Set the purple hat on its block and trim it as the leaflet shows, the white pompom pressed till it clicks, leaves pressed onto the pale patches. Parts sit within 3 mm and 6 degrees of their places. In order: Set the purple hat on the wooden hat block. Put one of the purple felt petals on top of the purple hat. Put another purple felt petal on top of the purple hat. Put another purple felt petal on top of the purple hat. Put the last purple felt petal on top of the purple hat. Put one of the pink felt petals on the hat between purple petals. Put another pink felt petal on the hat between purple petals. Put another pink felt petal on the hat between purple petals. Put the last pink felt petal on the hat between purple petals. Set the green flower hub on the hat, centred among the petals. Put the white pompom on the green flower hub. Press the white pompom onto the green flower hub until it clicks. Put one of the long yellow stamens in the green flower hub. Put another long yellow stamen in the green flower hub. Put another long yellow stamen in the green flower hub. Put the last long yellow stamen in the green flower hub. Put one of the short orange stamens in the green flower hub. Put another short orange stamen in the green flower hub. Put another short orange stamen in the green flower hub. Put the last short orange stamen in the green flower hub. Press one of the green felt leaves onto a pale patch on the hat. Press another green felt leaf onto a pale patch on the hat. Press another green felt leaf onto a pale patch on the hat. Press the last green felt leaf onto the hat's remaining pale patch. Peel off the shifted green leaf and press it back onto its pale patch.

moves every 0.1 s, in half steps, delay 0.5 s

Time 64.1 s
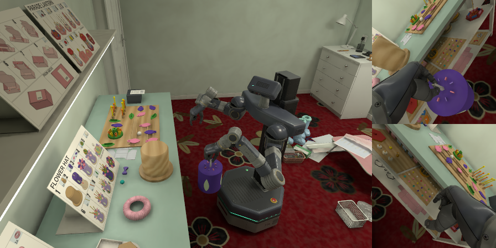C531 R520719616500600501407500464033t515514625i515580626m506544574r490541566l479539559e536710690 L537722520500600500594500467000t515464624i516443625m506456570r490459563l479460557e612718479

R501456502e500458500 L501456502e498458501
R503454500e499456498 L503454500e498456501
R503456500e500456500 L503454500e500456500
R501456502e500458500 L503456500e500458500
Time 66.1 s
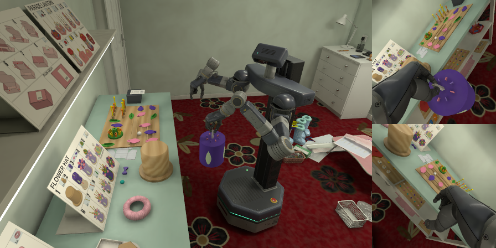C531 R520670616500600501407500464033t515514625i515580626m506544574r490541566l479539559e536663690 L537673520500600500594500467000t515464624i516443625m506456570r490459563l479460557e612671479

R503456500e500456500 L503454500e498456501
R503454500e499456498 L503454500e498456501
R501454502e499458498 L503454500e498456501
R501456502e500458500 L501454502e498456501
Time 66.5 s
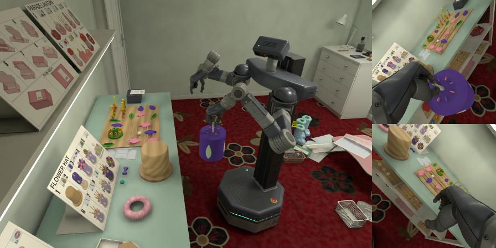C531 R520660616500600501407500464033t515514625i515580626m506544574r490541566l479539559e536653690 L537663520500600500594500467000t515464624i516443625m506456570r490459563l479460557e612661479

R503456500e500456500 L501454502e498456501
R503454500e500456500 L503454500e500456500
R503460500e499462498 L503460500e500462500
R503460500e499462498 L503460500e498462501
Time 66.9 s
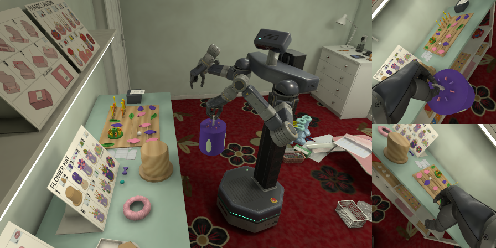C531 R520650616500600501407500464033t515514625i515580626m506544574r490541566l479539559e536642690 L537653520500600500594500467000t515464624i516443625m506456570r490459563l479460557e612651479

R503458500e500458500 L501458502e498458501
R501460502e501460502 L501460502e500460500
R502466503e501466502 L504466502e502466499
R504472502e500474500 L504472502e503470500
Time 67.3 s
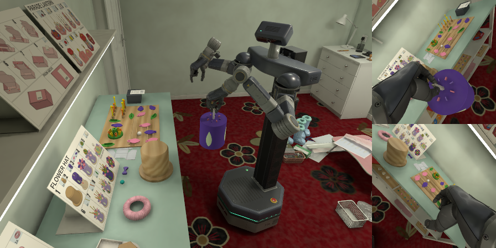C531 R520640616500600501407500464033t515514625i515580626m506544574r490541566l479539559e536632690 L537643520500600500594500467000t515464624i516443625m506456570r490459563l479460557e612640479

R503478500e500478500 L503476500e500478500
R503486500e500486500 L502484499e498486501
R503492500 L501490502
hold
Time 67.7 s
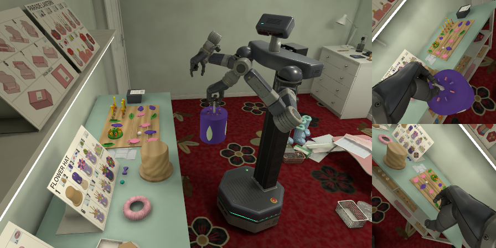C531 R520631616500600501407500464033t515514625i515580626m506544574r490541566l479539559e536623690 L537634520500600500594500467000t515464624i516443625m506456570r490459563l479460557e612632479

hold
hold
hold
B504500500
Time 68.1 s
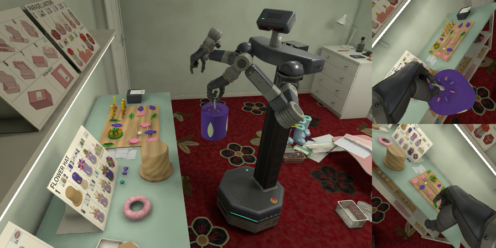C531 R520627616500600501407500464033t515514625i515580626m506544574r490541566l479539559e536619690 L537630520500600500594500467000t515464624i516443625m506456570r490459563l479460557e613627478

L503498500 B512501500
B521502501
B529503501
B536504501
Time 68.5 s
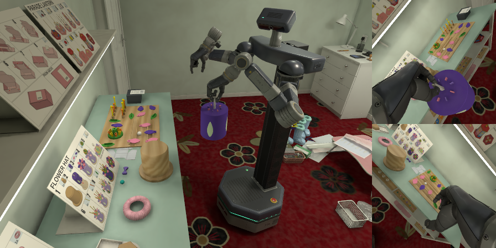C531 R520627616500600501407500464033t515514625i515580626m506544574r490541566l479539559e536619690 L537630521500600500594500467000t515464624i516443625m506456570r490459563l479460557e613626478

B542504501
B546504501
B549505502
B552505502
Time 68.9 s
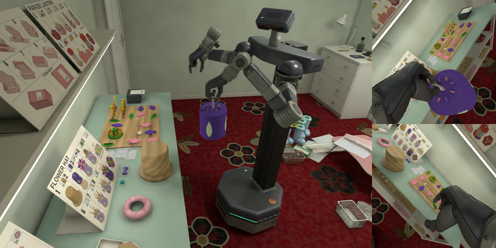C531 R515626613499600500407500464033t515514625i515580626m506544574r490541566l479539559e528619686 L532629518499600499594500467000t515464624i516443625m506456570r490459563l479460557e605626475

B553505501
B553505501
B551505502
B548505502
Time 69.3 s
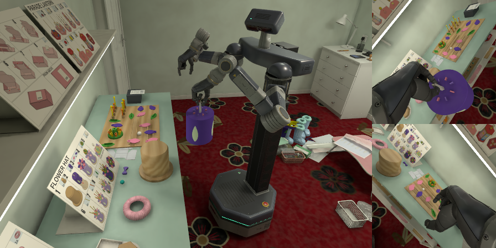C531 R499627605500600501407500464033t515514625i515580626m506544574r490541566l479539559e514619679 L516630510500600500594500467000t515464624i516443625m506456570r490459563l479460557e592626468

R505496504 Lt499497499 B543504501
B537503501
B530503501
L505496504 B523503501
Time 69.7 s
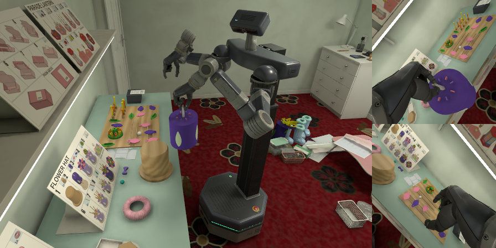C531 R475627592500600501407500463033t515514625i515580626m506544574r490541566l479539559e488618665 L493630497500600500595500468000t515464624i516443625m506456570r490459563l479460557e567626455

B515502500
B507500500
hold
R505498504
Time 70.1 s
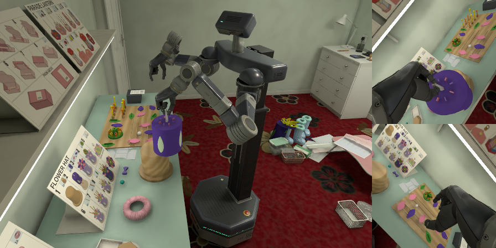C531 R460627584500600501407500463033t515514625i515580626m506544574r490541566l479539559e475618659 L478630489500600500595500468000t515463624i516443625m506456570r490459563l479460557e555626448

hold
hold
hold
Lt501497499
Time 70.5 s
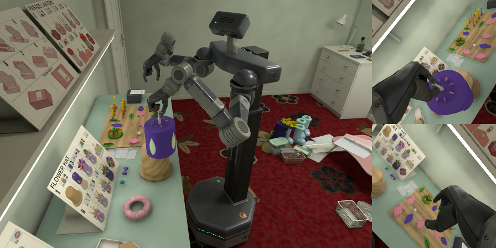C531 R453627581500600501407500463033t515514625i515580626m506544574r490541566l479539559e469618655 L472630485500600500595500468000t514463624i516443625m506456570r490459563l479460557e549626445

hold
hold
L501500504
L496502508500498500500
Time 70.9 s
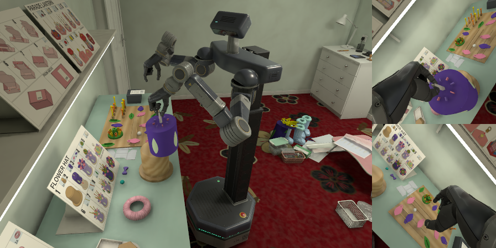C531 R454626581499600501407500463033t515514625i515580626m506544574r490541566l479539559e469618655 L473629486500600500595500468000t514463624i516443625m506456570r490459563l479460557e549626445

L492502513
L492504516500498500500
L490506517500498500500
L490506520500496500500
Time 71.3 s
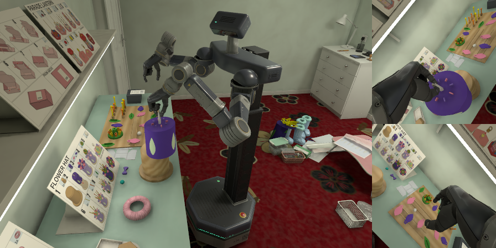C531 R454627581500600501407500463033t515514625i515580626m506544574r490541566l479539559e468618655 L472629486500600500595500468000t515463624i516443625m506456570r490459563l479460557e549626445

L488506521500496500500
L485508523500496500500
L485508523500496500500
L485508523500496503500
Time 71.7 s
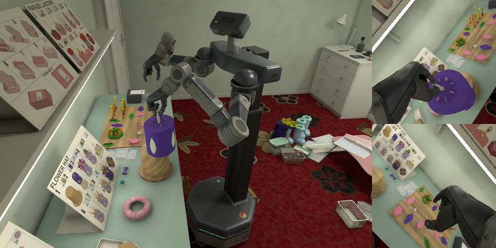C531 R454627581500600501407500463033t515514625i515580626m506544574r490541566l479539559e468618655 L470630488500600500595500469000t515463624i516443625m506456570r490459563l479460557e547626446

L488510524500496503500
L490510520500496500500
L492508516
L492506513500496500500e494492502
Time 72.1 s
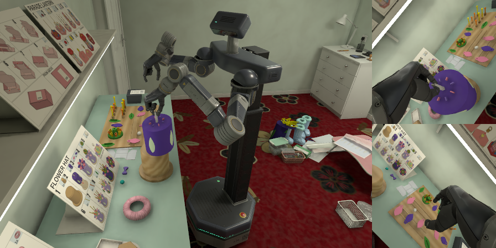C531 R454626581500600501407500463033t515514625i515580626m506544574r490541566l479539559e468618655 L467632493500600500596500472000t515463624i516443625m506456570r490459563l479460557e543626447

L495506511e492498503
L499506508e492504503
L501504504e498502501
L501500502
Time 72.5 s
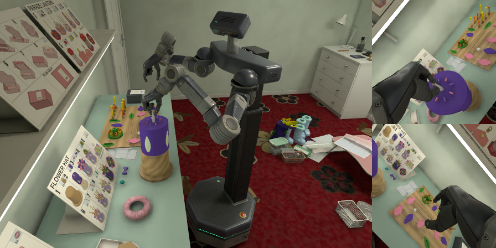C531 R454626581500600501407500463033t515514625i515580626m506544574r490541566l479539559e468618655 L463635498500600500597500475000t515463624i516443625m506456570r490459563l479460557e538626449

L503500500
hold
Lt501497500
hold
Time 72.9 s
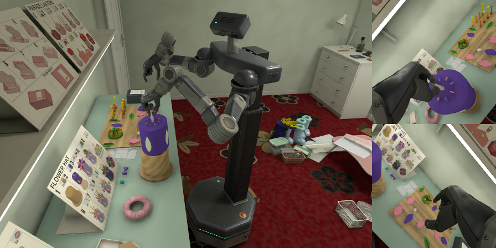C531 R454627581500600501407500463033t515514625i515580626m506544574r490541566l479539559e468618655 L462637500500600500597500477000t515463624i516443625m506456570r490459563l479460557e537626449

hold
hold
hold
hold
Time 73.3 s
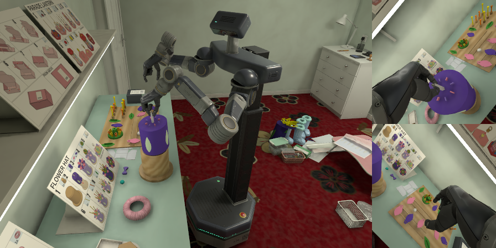C531 R454627581500600501407500463033t515514625i515580626m506544574r490541566l479539559e469618655 L462637500500600500597500477000t515463624i516443625m506456570r490459563l479460557e538626449

hold
hold
hold
hold
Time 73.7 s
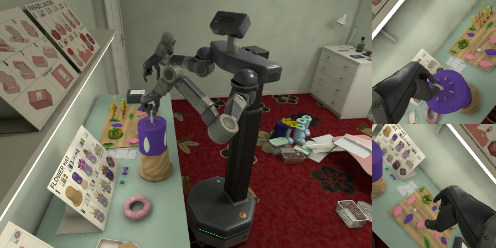C531 R454627581500600501407500463033t515514625i515580626m506544574r490541566l479539559e469618655 L462637500500600500597500477000t515463625i516443625m506456570r490459563l479460557e538626449

hold
hold
hold
L501502502
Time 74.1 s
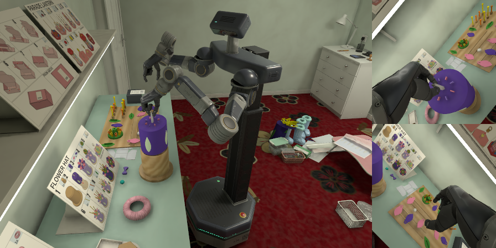C531 R454626581500600501407500463033t515514625i515580626m506544574r490541566l479539559e469618655 L462637500500600500597500477000t515463625i516443625m506456570r490459563l479460557e538626449

L501504502
L503506500
L503506500
hold
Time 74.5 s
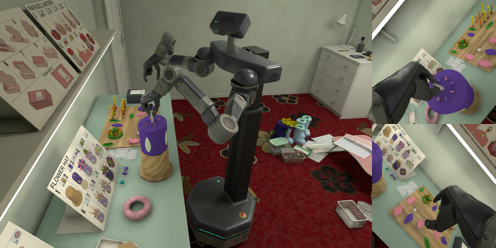C531 R454626581500600501407500463033t515514625i515580626m506544574r490541566l479539559e469618655 L462637500500600500597500477000t515463625i516443625m506456570r490459563l479460557e538626449

hold
hold
L503504500
L503508500
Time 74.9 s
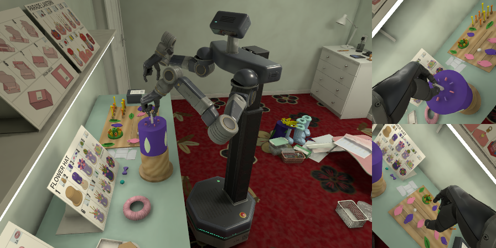C531 R454627581500600501407500463033t515514625i515580626m506544574r490541566l479539559e469618655 L462638500500600500597500477000t515463625i516443625m506456570r490459563l479460557e538627449

L503510500
L503510500
hold
hold
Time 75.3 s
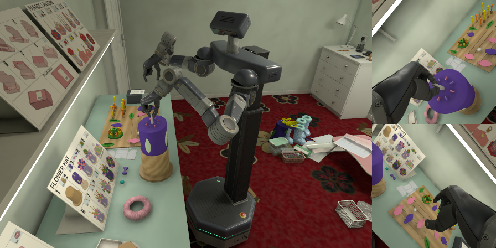C531 R454626581500600501407500463033t515514625i515580626m506544574r490541566l479539559e469618655 L462639500500600500597500477000t515463625i516443625m506456570r490459563l479460557e538627449

hold
L503498500t500498499
Lt500499500i500502500
Li500501500
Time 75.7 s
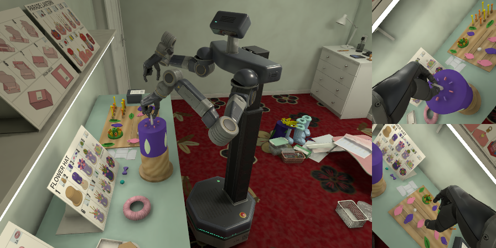C531 R454626581500600501407500463033t515514625i515580626m506544574r490541566l479539559e469618655 L462641500500600500597500477000t515463625i516443625m506456570r490459563l479460557e538629449

Lt500501500i500499500
hold
hold
hold
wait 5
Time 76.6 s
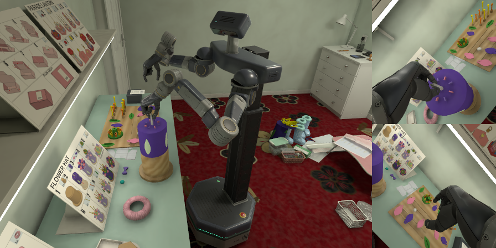C531 R454626581500600501407500463033t515514625i515580626m506544574r490541566l479539559e469618655 L462641500500600500597500477001t515465625i516441626m506456570r490459563l479460557e538629449

Lt500501500m500500501r500500501l500500501
Lm500500502r500500502
L505496496500498500500t500504500i499496500m500500502l500500502
L519484479500488500500t500512500i499488500m500500502r500500502
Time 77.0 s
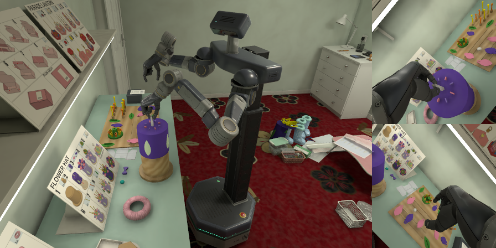C531 R454626581500600501407500463033t515514625i515580626m506544574r490541566l479539559e469618655 L462641500500600500597500477001t515465625i516441626m506456570r490459563l479460557e538629449

L536472458500476500500t500516500i499484500m500500502r500501501
L553466437500466500500r500501501l500501501e551482478
L566466421500460500500e568482475
L573468414500458500500t500502500m500500501e573488478
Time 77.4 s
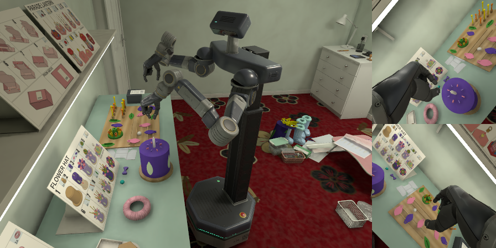C531 R454626581500600501407500463033t515514625i515580626m506544574r490541566l479539559e469618655 L462641500500600500597500477002t515465625i516441626m506456571r490459564l479460558e539628449

L572472412500458500500e579488482
L572478412500458500500e576488489
L572480412499458498500e590472491
L572480412500458497500e593466499
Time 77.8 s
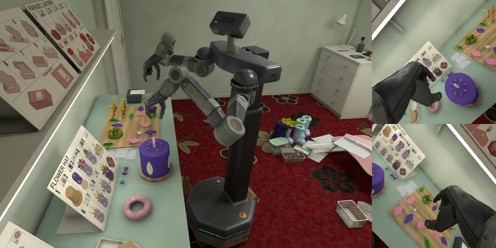C531 R454627581500600501407500463033t515514625i515580626m506544574r490541566l479539559e468619655 L468636491500600500600500493023t515480625i515427626m506456574r490460566l478460559e546626446

L570480416500458500500e595458507
L560482429500464500500e574468510
L545486447499474498500e546482508
L524492472499486498500
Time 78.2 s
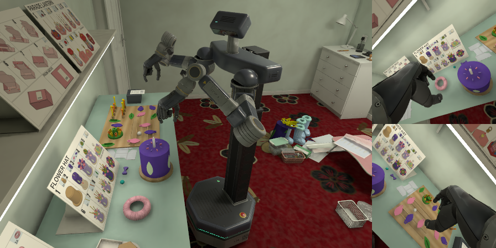C531 R454627581500600501407500463033t515514625i515580626m506544574r490541566l479539559e468618655 L486629469499600500595501530026t515482625i515425626m506456574r490460566l478461560e569622442

L507496492
L501498502500498500500
hold
hold
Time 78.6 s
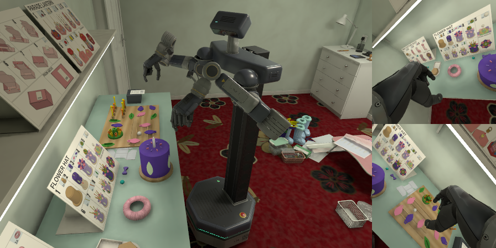C531 R454626581500600501407500463033t515514625i515580626m506544574r490541566l479539559e469618655 L501625452499600500583500556026t515482625i515425626m506456574r490460566l478461560e586616443

hold
hold
hold
L500500503
